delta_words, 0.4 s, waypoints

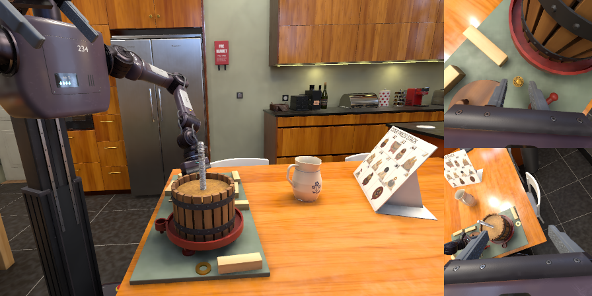R -257 -88 433, 62 78 4, -21 21 -95, 110. L -89 395 867, 27 90 -35, -79 0 -61, 38. Base. Camera 1265, -1 25 97, 100 3 0

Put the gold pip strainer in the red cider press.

R right 1 L right 4 down 39 near 9 tipaway 0 B500500500
